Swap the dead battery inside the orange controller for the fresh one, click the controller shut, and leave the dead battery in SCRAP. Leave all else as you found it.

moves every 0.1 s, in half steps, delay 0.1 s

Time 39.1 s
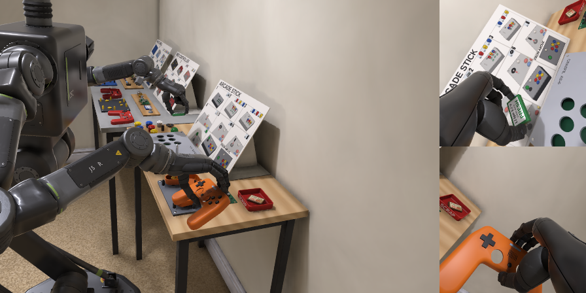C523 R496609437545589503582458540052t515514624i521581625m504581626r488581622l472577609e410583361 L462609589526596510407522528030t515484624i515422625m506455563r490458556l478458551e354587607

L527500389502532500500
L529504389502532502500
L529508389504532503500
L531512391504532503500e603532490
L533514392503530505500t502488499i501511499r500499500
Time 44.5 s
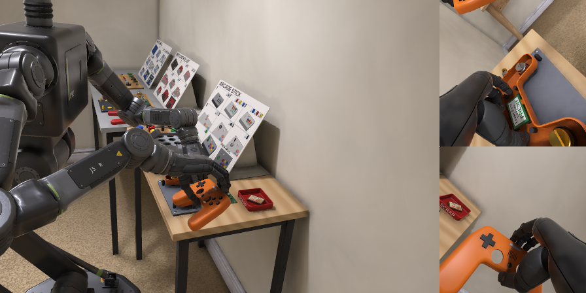C523 R496609437544590503582458540052t515514624i521581625m504581626r487582622l472577609e410583361 L485641503513599505462500593048t515496624i515410625m506457574r490459564l478461558e419608579

L514446500501500494500t500506500i500494500
L529452498504498486500e522492489
L549462497508498477500e525494482
L564476494510500473500l501500500
L574484491514500472500
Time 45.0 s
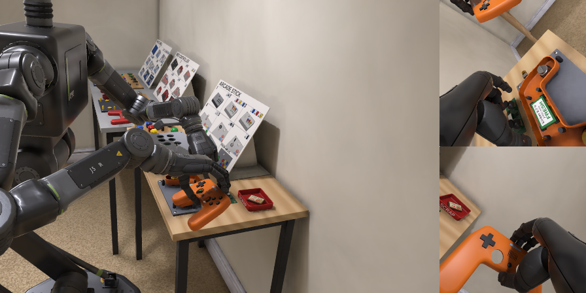C523 R496609437544590503582458540052t515514624i521581625m504581626r487582622l472577609e410583361 L492630503524597509462501592057t515502624i515404625m506457574r490460566l478461559e424606578

L570500491514500474500
L554516492510500477500
L531522497506500485500
L512514500504500490500
L504504503501500496500
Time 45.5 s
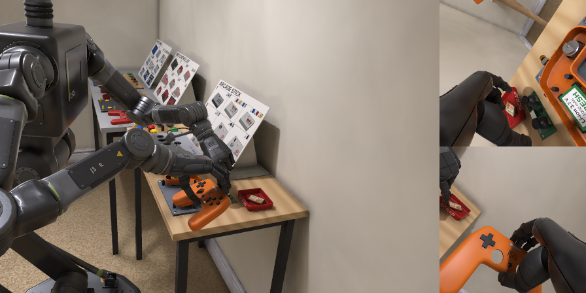C523 R496609437544590503582458540052t515514624i521581625m504581626r487582622l472577609e410583361 L507632501541590517462499592057t515502624i515404625m506457574r490459566l479461559e429605572

hold
hold
L500522502
L500542502
L498548502
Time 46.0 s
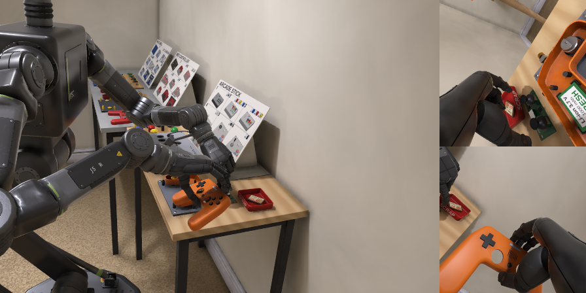C523 R496609437544590503582458540052t515514624i521581625m504581626r487582622l472577609e410583361 L507637501542589517462500592057t515502624i515404625m506457574r490459566l479461559e428606571

L500536502t500497500i500502500
L500522502t500491500i500508500
L500512502t500488500i500512500
Lt500488500i500511500
Lt500498500i500502500
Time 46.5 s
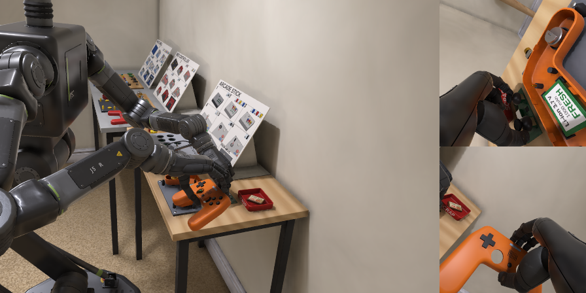C523 R496609437544590503582458540052t515514624i521581625m504581626r487582622l472577609e410583361 L507642501542589517462500592043t515493624i515413625m506457574r490459566l479461559e426608571

Lt500495500i500505500m500500498r500500498l500500499
Lt501490500i501510500m500500497r500500497l500500497
Lt501489500m500500497r500500497
L498496502t500487500i501512500m500500497r500500497l501500497
L498486502t500488499m500500497r500500497l501499498
L500474502m500500497r500500497l501499498
